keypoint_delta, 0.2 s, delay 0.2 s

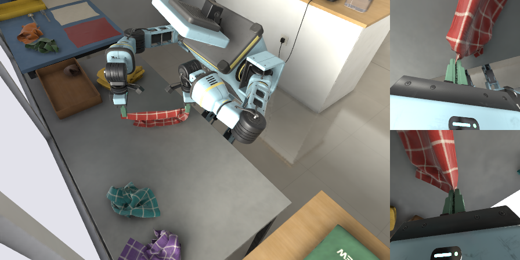R -309 805 784, -5 99 -10, 12 -9 -99, 2. L -34 803 809, -7 100 1, -12 -2 99, 2. Base. Camera 954, 0 76 65, 100 0 0

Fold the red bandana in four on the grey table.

R488451505495501491494497482 L491451487490498506489499497 B500500500
